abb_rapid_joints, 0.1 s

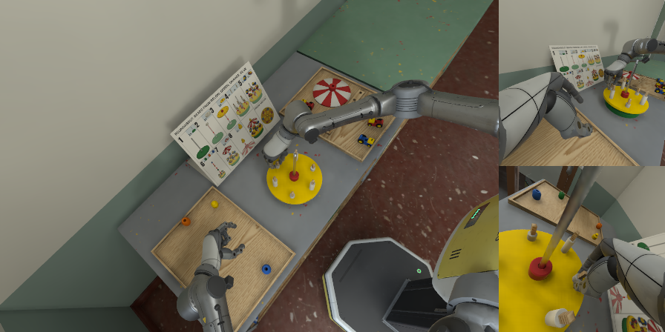R joints 51 28 -56 86 69 -57 -18, 660 5 76, 0 1 -100, 27 96 1, 4, tips 16 35 134, 17 64 135, 7 48 68, -11 47 60. L joints 18 70 -26 106 115 -41 -8, 568 314 173, -15 -64 -75, -89 41 -18, 31, tips 13 -18 134, 17 -84 135, 7 -47 80, -11 -44 71. Torso joints 821. Base. Camera 340 355 1013, 38 -27 -89, -75 -65 -13
T_ROB_R: MoveAbsJ [51.2,27.7,-56.2,86.4,68.7,-56.5,-18.2], vmax, fine, tool0;
T_ROB_R: g_MoveTo 4.3;
T_ROB_R: Set_thumb [16.1,35.4,133.9];
T_ROB_R: Set_index [16.9,63.6,135.4];
T_ROB_R: Set_middle [7.3,48.2,68.2];
T_ROB_R: Set_ring [-10.6,46.7,60.4];
T_ROB_L: MoveAbsJ [18.4,70.3,-26.0,105.7,115.4,-41.2,-7.5], vmax, fine, tool0;
T_ROB_L: g_MoveTo 31.3;
T_ROB_L: Set_thumb [13.2,-17.8,134.1];
T_ROB_L: Set_index [16.7,-83.8,135.2];
T_ROB_L: Set_middle [7.0,-47.0,79.8];
T_ROB_L: Set_ring [-10.7,-43.5,71.4];
Set_torso [821.4];
Set_base [0.0,0.0,0.0];

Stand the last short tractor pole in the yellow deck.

T_ROB_R: g_MoveTo 0.0;
T_ROB_R: Set_thumb [16.6,36.9,133.4];
T_ROB_R: Set_index [16.9,62.6,134.9];
T_ROB_R: Set_middle [7.2,48.3,68.1];
T_ROB_R: Set_ring [-10.6,46.8,60.4];
T_ROB_L: g_MoveTo 31.5;
T_ROB_L: Set_thumb [13.5,-17.9,134.1];
T_ROB_L: Set_index [16.7,-83.9,135.9];
T_ROB_L: Set_middle [7.0,-47.0,79.9];
T_ROB_L: Set_ring [-10.7,-43.5,71.5];
